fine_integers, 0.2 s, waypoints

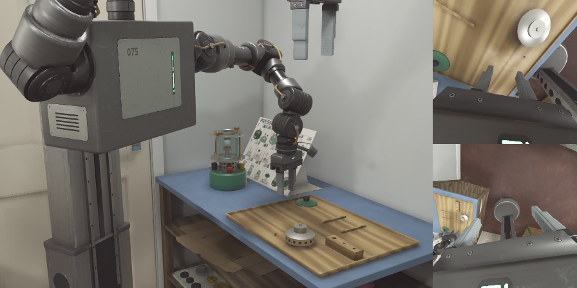R 555 -102 605, 0 0 -100, 0 -100 0, 110. L 250 500 140, 0 0 -100, -21 -98 0, 49. Base. Camera 832 -853 639, -51 83 -23, 85 52 -2
55513,-10249,60518,-31408,23,18,11000,25045,50023,13968,31227,-3365,-3,4888,0,0,0

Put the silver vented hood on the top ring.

55516,-10271,60515,-31400,23,27,11000,29661,45595,12145,31250,-3319,-32,4887,2,0,1
